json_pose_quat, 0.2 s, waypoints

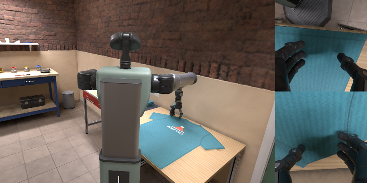R 596 -453 35, 0 0 -100, 76 65 0, 69, tips 0 -44 145, 23 43 147, 0 43 147, -23 43 147. L 234 -24 36, 0 0 -100, 75 66 1, 69, tips 0 44 145, 23 -42 147, 0 -43 147, -23 -43 147. Base. Camera -915 -106 737, 95 3 -30, 4 -100 4
{"right": {"position": [0.596, -0.453, 0.035], "rotation": [0.002, -0.418, -0.909, -0.001], "gripper": 0.069, "thumb": [0.000, -0.044, 0.145], "index": [0.023, 0.043, 0.147], "middle": [0.000, 0.043, 0.147], "ring": [-0.023, 0.043, 0.147]}, "left": {"position": [0.234, -0.024, 0.036], "rotation": [0.001, 0.411, 0.912, 0.002], "gripper": 0.069, "thumb": [0.000, 0.044, 0.145], "index": [0.023, -0.042, 0.147], "middle": [0.000, -0.043, 0.147], "ring": [-0.023, -0.043, 0.147]}, "base": [0.000, 0.000, 0.000]}

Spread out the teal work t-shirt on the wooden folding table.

{"right": {"rotation": [0.001, -0.418, -0.909, -0.002], "gripper": 0.070}, "left": {"position": [0.234, -0.023, 0.037], "rotation": [0.002, 0.411, 0.912, 0.002], "gripper": 0.070, "thumb": [0.000, 0.045, 0.145], "index": [0.023, -0.043, 0.147]}}
